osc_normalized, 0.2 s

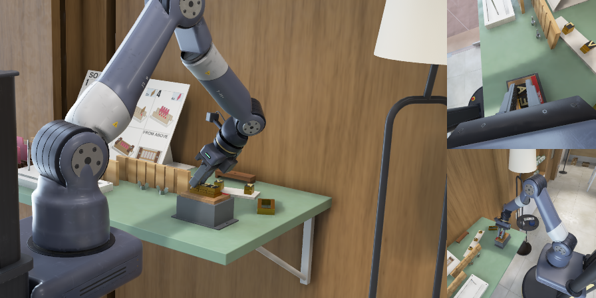R 511 3 96, 3 60 -80, 100 -5 0, 21. Base. Camera -878 -872 580, 84 49 -24, 51 -86 4

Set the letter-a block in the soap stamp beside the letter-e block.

[0.000, 0.000, 0.000, 0.004, 0.001, 0.001, 0.42, 0.000, 0.000, 0.000]
